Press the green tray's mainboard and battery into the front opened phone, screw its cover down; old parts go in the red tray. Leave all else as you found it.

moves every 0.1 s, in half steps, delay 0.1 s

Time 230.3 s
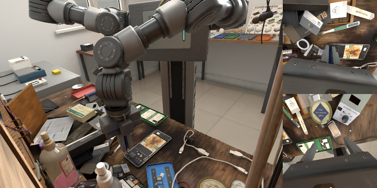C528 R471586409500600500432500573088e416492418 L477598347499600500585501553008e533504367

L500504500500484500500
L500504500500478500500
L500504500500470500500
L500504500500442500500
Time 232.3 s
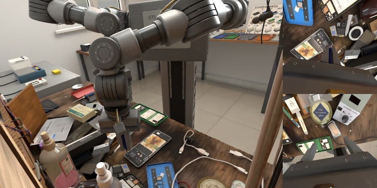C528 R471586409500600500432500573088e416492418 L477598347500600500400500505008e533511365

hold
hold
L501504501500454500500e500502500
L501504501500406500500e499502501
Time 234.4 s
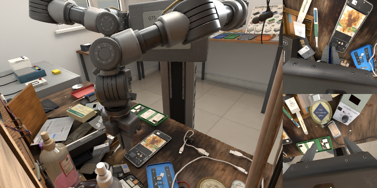C528 R471586409500600500432500573088e416492419 L477598347500600500579500438008e533512365

L500496500500590500500
L500498500500614500500
L500502500500618500500e495474509
L500500500500618500500
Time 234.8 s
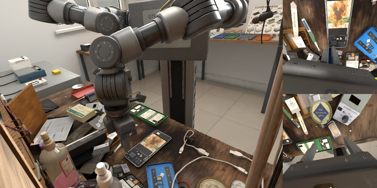C528 R471586409500600500432500573088e416492418 L477598347500600500527500404008e532507366

L500498500500618500500
L501498501500618500500e501490501
L500498500500618500500e501502499
L500500500500618500500e503504497
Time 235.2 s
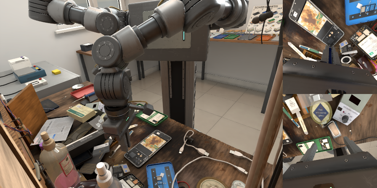C528 R471586409500600500432500573088e416492418 L477598347500600500455500411008e532504367

L499500499500618500500e501502499
L500500500500618500500e500500500
L500498500500618500500e500498500
L501500501500620500500e500498500
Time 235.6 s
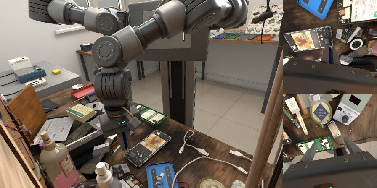C528 R471586409500600500432500573088e416492418 L477598347500600500404500473008e532505367

L500500500500618500500e500500500
L500500500500618500500e500500500
L500498500500618500500e500500500
L500500500500618500500e500500500
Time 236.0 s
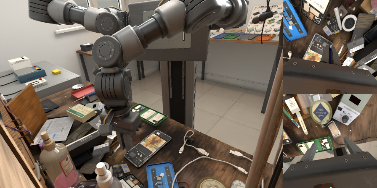C528 R471586409500600500432500573088e416492418 L477598347500600500416500555008e532504367

L500500500500618500500e506498497
L500500500500620500500e504494498
L500500500500618500500e500498500
L501500501500618500500e501500499
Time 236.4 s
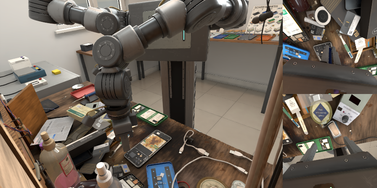C528 R471586409500600500432500573088e416492418 L477598347500600499486500599008e533504367

L501500501500618500500e501502499
L500498500500618500500e501502499
L500500500500612500500
L500502500500572500500
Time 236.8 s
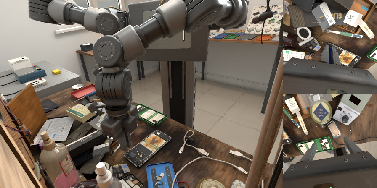C528 R471586409500600500432500573088e416492418 L477598347500600500564501577008e533504367

L500504500500528500500
L500504500
hold
L500502500500500500500
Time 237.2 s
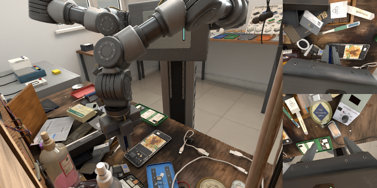C528 R471586409500600500432500573088e416492418 L477598347499600500585501553008e533503367

hold
hold
L500502500500492500500
L501504501500484500500
L500504500500478500500
